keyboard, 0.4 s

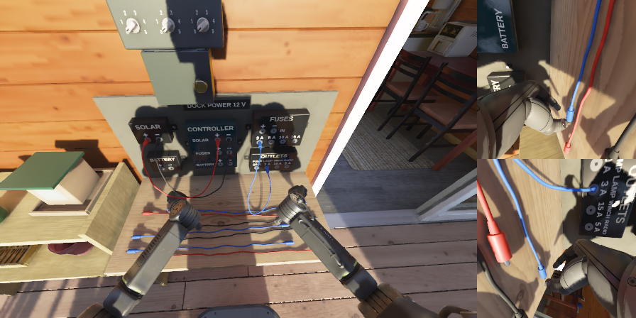R 258 622 374, 69 72 9, -13 0 99, 12, tips 12 22 105, 13 57 105, 5 37 62, -9 34 56, -18 32 50. L -263 624 349, -69 72 6, -8 0 -100, 10, tips 13 -23 105, 13 -55 106, 5 -37 62, -8 -34 55, -18 -33 50. Base. Camera 654, 0 71 70, 100 0 0

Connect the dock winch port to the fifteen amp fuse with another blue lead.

R> f11 x1 L> d1 f8 w7 x1
